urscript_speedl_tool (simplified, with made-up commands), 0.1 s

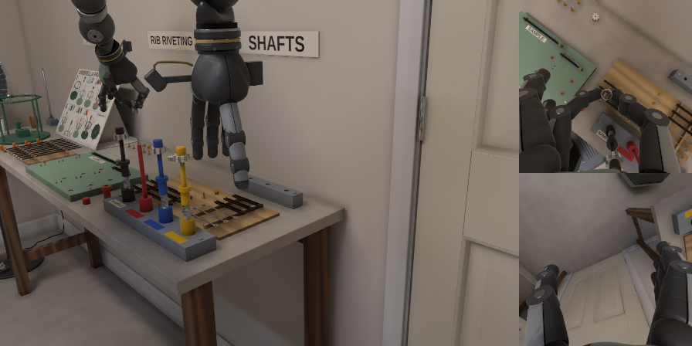R -55 191 633, 0 100 0, -33 0 94, 126, tips 0 -75 145, 23 74 147, 0 74 147, -23 74 147. L -337 208 1239, 11 83 55, 97 5 -26, 10, tips 0 16 144, 23 -78 144, 0 -12 146, -23 -79 145. Base. Camera 465, -1 32 95, 100 4 0

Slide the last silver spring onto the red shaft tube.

right: speedl(in_tool([0.000, 0.000, 0.000, 0.00, 0.00, 0.00]), a=5)
right: rq_move(0)
right: set_thumb([0.000, 0.000, 0.000])
right: set_index([0.000, 0.000, 0.000])
right: set_middle([0.000, 0.000, 0.000])
right: set_ring([0.000, 0.000, 0.000])
left: speedl(in_tool([-0.141, 0.107, -0.143, 0.00, 0.00, 0.00]), a=5)
left: rq_move(255)
left: set_thumb([0.000, 0.000, 0.000])
left: set_index([0.000, 0.000, 0.000])
left: set_middle([0.000, 0.000, 0.000])
left: set_ring([0.000, 0.000, 0.000])
set_base([0.000, 0.000, 0.00])
